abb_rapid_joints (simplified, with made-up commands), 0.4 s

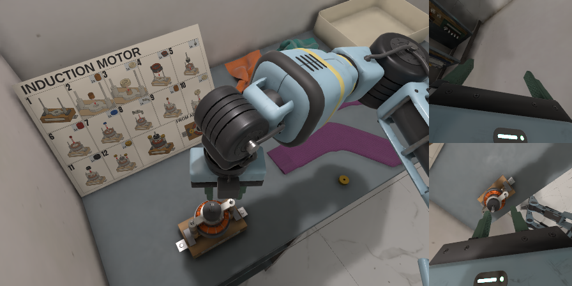R joints 127 76 -88 118 -81 99 123, 413 -378 1017, 1 1 -100, -98 -18 -1, 42. L joints -37 7 -8 127 -1 -25 0, 172 197 652, 63 -16 -76, 18 98 -6, 110. Torso joints 415. Base. Camera 400 -170 1507, 8 -54 -84, -99 -15 0
T_ROB_R: MoveAbsJ [126.9,75.5,-88.4,118.1,-81.4,98.7,122.7], v10, fine, tool0;
T_ROB_R: g_MoveTo 42.0;
T_ROB_L: MoveAbsJ [-36.5,6.8,-8.4,127.4,-1.3,-24.7,0.2], v10, fine, tool0;
T_ROB_L: g_MoveTo 110.0;
Set_torso [414.9];
Set_base [0.0,0.0,0.0];

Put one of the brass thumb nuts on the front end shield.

T_ROB_R: MoveAbsJ [123.0,90.2,-88.1,128.8,-84.0,96.7,93.1], v300, fine, tool0;
Set_base [0.1,-0.1,0.0];
